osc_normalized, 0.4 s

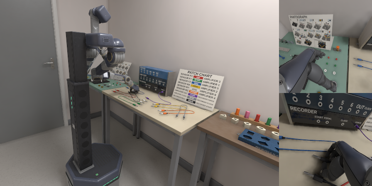R 493 56 0, 18 37 -91, 91 -42 1, 10, tips 17 30 106, 17 65 108, 7 43 74, -10 40 66, -22 39 59. L 423 435 251, 10 -42 -90, -81 -57 18, 96, tips 15 12 123, 21 -106 124, 4 -106 125, -13 -107 122, -28 -104 102. Base. Camera -505 -1116 496, 64 70 -30, 75 -66 6

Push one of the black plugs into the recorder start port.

[0.002, 0.011, -0.039, 0.000, 0.000, 0.000, 1.00, 0.003, 0.039, -0.014, 0.009, -0.036, -0.017, 0.000, 0.001, -0.016, 0.000, -0.001, -0.015, 0.005, 0.000, -0.019, -0.002, -0.001, 0.001, 0.000, 0.000, 0.000, -1.00, 0.000, 0.000, 0.000, 0.000, 0.000, 0.000, 0.000, 0.000, 0.000, 0.000, 0.000, 0.000, 0.000, 0.000, 0.000, 0.000, 0.000, 0.000]
